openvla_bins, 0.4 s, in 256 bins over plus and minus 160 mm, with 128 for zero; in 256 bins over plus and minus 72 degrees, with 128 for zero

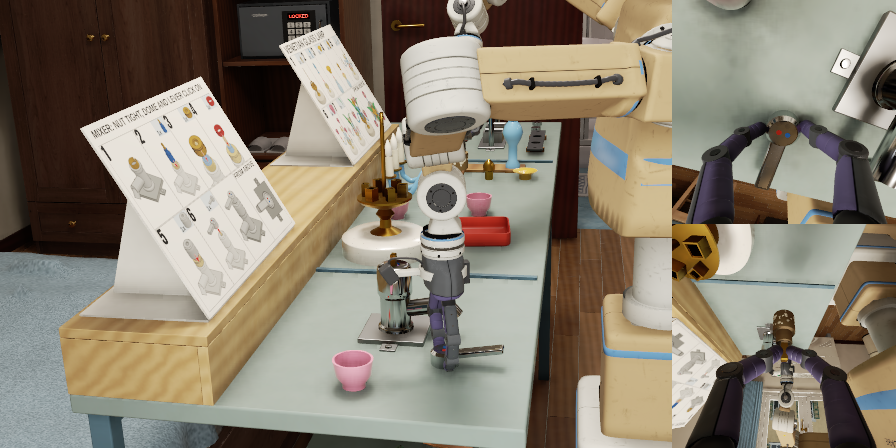R 216 -157 1618, -10 95 -28, 97 3 -25, 1, tips 0 -9 145, 0 9 146. L 152 180 1306, 5 95 30, -14 -29 95, 38, tips 0 26 146, 0 -28 147. Base. Camera 589, -5 -95 -30

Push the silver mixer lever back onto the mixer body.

128 128 128 128 128 128 0 128 128 128 128 128 128 128 128 129 128 128 128 36 128 117 124 128 143 123 128 128 128
